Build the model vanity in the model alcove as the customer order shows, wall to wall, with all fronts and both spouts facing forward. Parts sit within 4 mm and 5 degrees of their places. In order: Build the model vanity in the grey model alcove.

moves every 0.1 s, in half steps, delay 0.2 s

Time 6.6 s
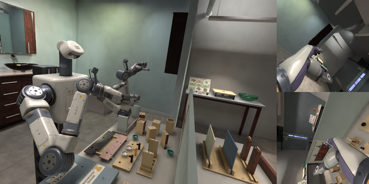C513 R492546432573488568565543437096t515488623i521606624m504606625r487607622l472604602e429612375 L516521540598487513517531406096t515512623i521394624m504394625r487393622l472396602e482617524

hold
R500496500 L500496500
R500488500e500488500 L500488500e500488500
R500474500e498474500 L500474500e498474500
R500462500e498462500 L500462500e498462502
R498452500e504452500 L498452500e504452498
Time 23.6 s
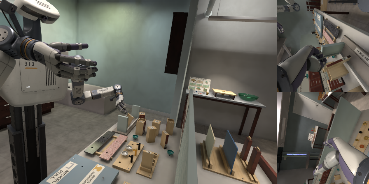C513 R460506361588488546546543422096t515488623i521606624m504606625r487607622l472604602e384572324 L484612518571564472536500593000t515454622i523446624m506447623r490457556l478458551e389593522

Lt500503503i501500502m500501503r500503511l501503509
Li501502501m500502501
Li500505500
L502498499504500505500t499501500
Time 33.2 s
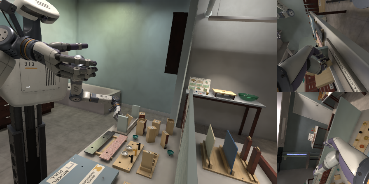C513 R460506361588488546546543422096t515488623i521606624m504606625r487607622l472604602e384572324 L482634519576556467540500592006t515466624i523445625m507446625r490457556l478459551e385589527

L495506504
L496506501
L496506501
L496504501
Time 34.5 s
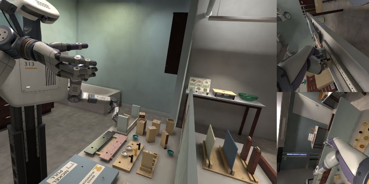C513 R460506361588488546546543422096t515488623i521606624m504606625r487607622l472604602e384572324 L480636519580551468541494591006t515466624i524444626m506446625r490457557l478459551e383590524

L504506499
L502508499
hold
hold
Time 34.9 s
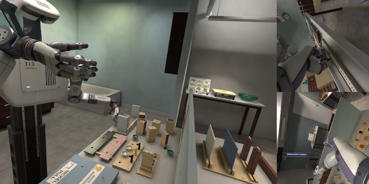C513 R460506361588488546546543422096t515488623i521606624m504606625r487607622l472604602e384572324 L481637519581549468541493591006t515466624i524444626m506446625r490457557l478459551e384590523

hold
Lt501496499i500501499m500502499
Lt499500500i500501500m500501500
Lt500502500i500498500m500498500
Lt500504500i500496500m500496500
Lt500509500i500488500m500487500r500500502l500501501
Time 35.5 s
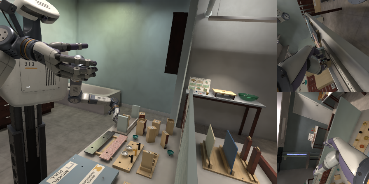C513 R460506361588488546546543422096t515488623i521606624m504606625r487607622l472604602e384572324 L481637519581549468541493591007t515467624i524444626m506446625r490457557l478459551e384591523

Lt500507500i500490500r500502504l500501504
Lt500502500i500494500r500500504l500501503
Lr500502505l501501505
Lr500501504l501501504
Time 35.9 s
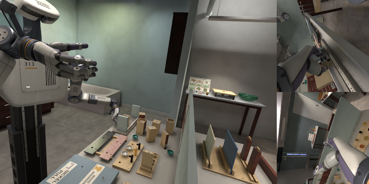C513 R460506361588488546546543422096t515488623i521606624m504606625r487607622l472604602e384572324 L481637519581550468541493591026t514475625i524433626m506434625r490458560l478460554e384591523

Lr500502503l501501504
Lr500500502
hold
Lr500500501
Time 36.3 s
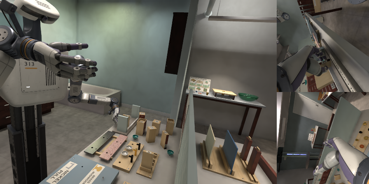C513 R460506361588488546546543422096t515488623i521606624m504606625r487607622l472604602e384572324 L482637519581550468541493591026t515474624i524433626m506433625r490459564l479461558e384591523

hold
L496498501
L484484509502502501500e484484511
L469468517503506503500e477472521
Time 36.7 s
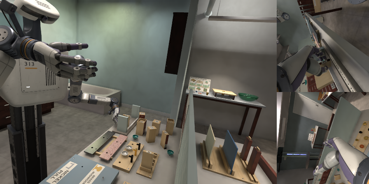C513 R460506361588488546546543422096t515488623i521606624m504606625r487607622l472604602e384572324 L482637519581550468541493591026t515474625i524433626m506433625r490460566l479461559e384591523

L467460522507514510500e485462535
L470458519513522515500t500506500i500495500m500495501e503466539
L478456517516526519500t500517500i500483500m500483501e514462544
L485454513516528520500t500521500i500479500m500479500
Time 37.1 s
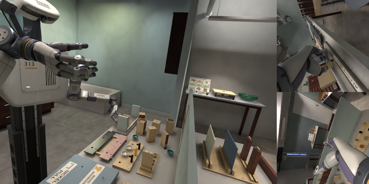C513 R460506361588488546546543422096t515488623i521606624m504606625r487607622l472604602e384572324 L476632521577553465545492589026t515474625i524433626m506433625r490460566l479461559e381586527

L494448508518528520500
L499446504519528517500
L504446501519528516500
L512450497519528516500
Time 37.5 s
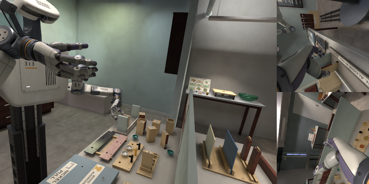C513 R460506361588488546546543422096t515488623i521606624m504606625r487607622l472604602e384572324 L472623524562567459563489577066t514493625i524412626m506412626r490460566l479461559e385577537

L525456491521528515500
L536462486522528513500
L543472484522528513500
L548480480522528511500
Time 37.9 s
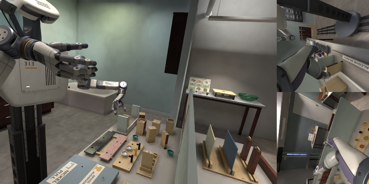C513 R460506361588488546546543422096t515488623i521606624m504606625r487607622l472604602e384572324 L474612523545579459578487561070t514496625i524411626m506411625r490460566l479461559e395567547

L550486480523526508500
L550488480525526508500
L550492478525528508500e593454507
L550494478524528506500
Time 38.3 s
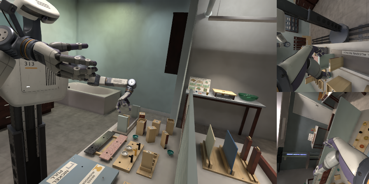C513 R460506361588488546546543422096t515488623i521606624m504606625r487607622l472604602e384572324 L483608520531589465590485541070t514496625i524411626m506411625r490460566l479461559e413560552

L550498478524526504500
L550498478526526503500
L550500478525528501500
L550502478525528501500
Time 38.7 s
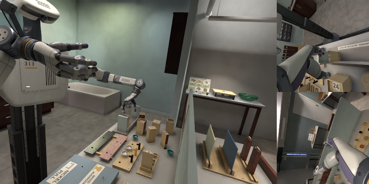C513 R460506361588488546546543422096t515488623i521606624m504606625r487607622l472604602e384572324 L493607516521595477597484520070t514496625i524411626m506411625r490460566l479461559e432551552

L548504478525528499500e579452472
L547504476524528497500e578446466
L547508476524528495500e579436457
L544512479526526495500e581422448
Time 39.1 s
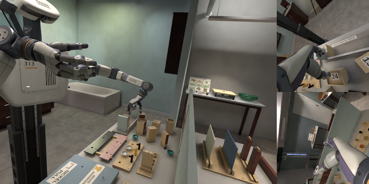C513 R460506361588488546546543422096t515488623i521606624m504606625r487607622l472604602e384572324 L503608512516598491599483497070t514496625i524411626m506411625r490460566l479461559e451540547

L539522485526526495500e578420437
L532528489523526494500e569428433
L519520493513516496500e538460458
L505506496
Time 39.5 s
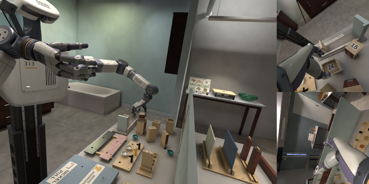C513 R460506361588488546546543422096t515488623i521606624m504606625r487607622l472604602e384572324 L513611508519598506595483474070t514496625i524411626m506411625r490460566l479461559e468525536

L498502501500500500500
hold
hold
L506524500499502498500e516490481
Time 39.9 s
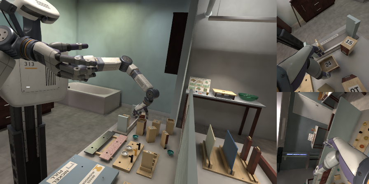C513 R460506361588488546546543422096t515488623i521606624m504606625r487607622l472604602e384572324 L515613507521597511593483466070t514496625i524411626m506411625r490460566l479461559e473520530

L511546501e529484463
L509550504e530490460
L505540503e524500468
L501524502e514500482
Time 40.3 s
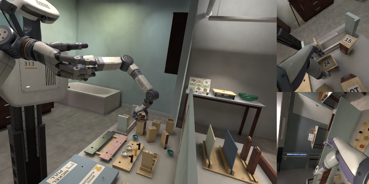C513 R460506361588488546546543422096t515488623i521606624m504606625r487607622l472604602e384572324 L516618508522597511592482465070t514496625i524411626m506411625r490460566l479461559e476518526

Le503498495
hold
Lt501495500i500504500m500506500
Lt501488500i500510500m500512500
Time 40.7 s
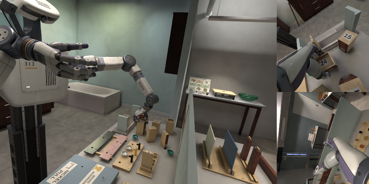C513 R460506361588488546546543422096t515488623i521606624m504606625r487607622l472604602e384572324 L517624508522597511592482465070t514496625i524411626m506411625r490460566l479461559e479518522

L502500499i500510500m500512500
Lt500490500i500510500m500505500
Lt500501500i500500499m500501500
Lt500488498i499505499m500506498r500500499l500500499
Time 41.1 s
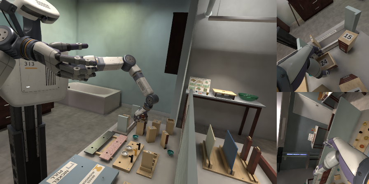C513 R460506361588488546546543422096t515488623i521606624m504606625r487607622l472604602e384572324 L517624508522597510592482466053t515488625i524419626m506420626r490460566l479461559e479518522

Lt502475495i499511498m500512496r500500497l501500497
Lt502466492i498515498m500516496
Lt502468493r500500497l501499497
Lt502467492i498518497m499518495r500500497l501500497
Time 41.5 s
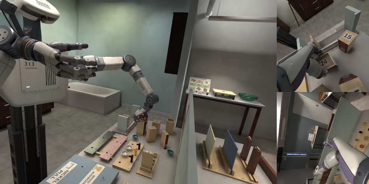C513 R460506361588488546546543422096t515488623i521606624m504606625r487607622l472604602e384572324 L517624508522597510592482466051t515486624i524420625m506420625r490460565l479461558e479518522

Li499518497l500500498
Lr500500497l500500498
hold
Lr500499497l500499498
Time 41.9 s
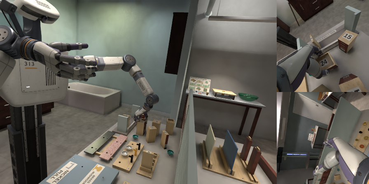C513 R460506361588488546546543422096t515488623i521606624m504606625r487607622l472604602e384572324 L517623508522597510592482465050t515486624i523421625m506421625r490460561l479461555e479518522

L500490500
L500472500
L500460500500490500500t503468492i499516497r500499499l500499499
L500462500500476500500
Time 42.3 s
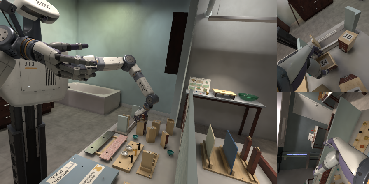C513 R460506361588488546546543422096t515488623i521606624m504606625r487607622l472604602e384572324 L517623508522597511592483465050t515486624i524421625m506421625r490459558l479460552e479518522

L500470500500466500500
L501476498500462500500t503469493m500517496r499499499l500499499
L501476498500460500500
L501476498500460500500
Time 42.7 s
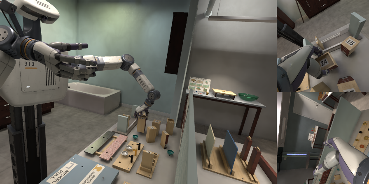C513 R460506361588488546546543422096t515488623i521606624m504606625r487607622l472604602e384572324 L517616508521597513596482479050t515486624i524421625m506421625r490458557l478459552e476517526

L499476498500462500500t502470493i498515498m499516496r500499499
L500476500500462500500t502471494
L500476500500462500500i498514498
L502476499500462500500
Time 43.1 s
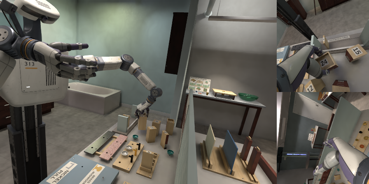C513 R460506361588488546546543422096t515488623i521606624m504606625r487607622l472604602e384572324 L517611508516597519598483507050t515486624i524421625m507421625r490457556l478458551e475517528

L502476499500462500500
L501476498498462501500
L500476500498462501500
L500476500500462500500
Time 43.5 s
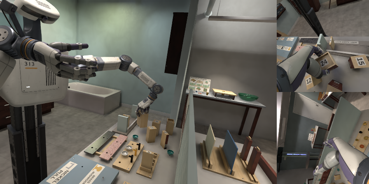C513 R460506361588488546546543422096t515488623i521606624m504606625r487607622l472604602e384572324 L517606508509597523591483538050t515486624i523421625m506421625r490457556l478458551e471519532

L502476499500460500500
L502476499500462500500
L502476499500462500500
L500476500500462500500
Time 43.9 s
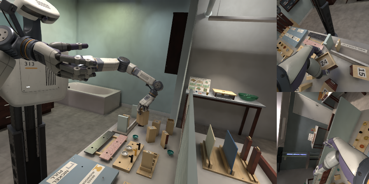C513 R460506361588488546546543422096t515488623i521606624m504606625r487607622l472604602e384572324 L517601508503597524579483559050t515486624i523421625m506421626r490457556l478458551e468522535

L501476502500462500500
L501476502500462500500
L501476502501460502500
L498476501501462502500
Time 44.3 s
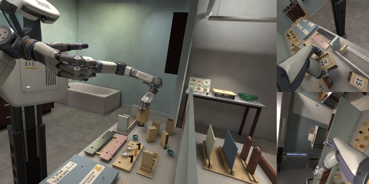C513 R460506361588488546546543422096t515488623i521606624m504606625r487607622l472604602e384572324 L517597508496597523560484578050t515486624i523421625m506421625r490457556l478458551e463531540

L499476502500462500500
L497476503500462500500
L495476505500462500500
L493476506500462500500
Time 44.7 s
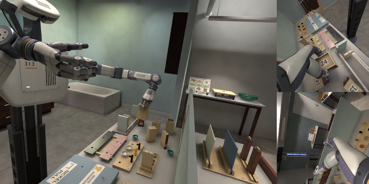C513 R460506361588488546546543422096t515488623i521606624m504606625r487607622l472604602e384572324 L517592509489597521535484592050t515486624i523421625m506421626r490457556l478458551e457541543

L495482505500470500500
L497490503500484500500
Le497496503
hold
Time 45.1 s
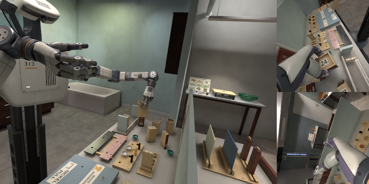C513 R460506361588488546546543422096t515488623i521606624m504606625r487607622l472604602e384572324 L516588510484597517511484598050t515486624i523421625m506421626r490457556l478458551e452548544

hold
L497492503500484500500
L491484507500468500500
L488482510500462500500
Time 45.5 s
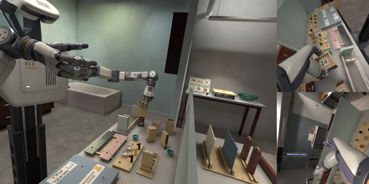C513 R460506361588488546546543422096t515488623i521606624m504606625r487607622l472604602e384572324 L515587510484597517509484598050t515486624i523421625m506421626r490457556l478458551e452548544

L489480511500462500500
L487484512500462500500
L485486513500462500500
L485488513500462500500
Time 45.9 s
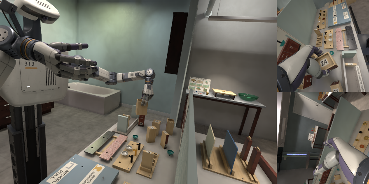C513 R460506361588488546546543422096t515488623i521606624m504606625r487607622l472604602e384572324 L513584511480597513484484597050t515486624i523421625m506421626r490457556l478458551e446554545

L485488514500462500500
L483490515500462500500e464520506
L483492515500462500500
L481492516501462502500
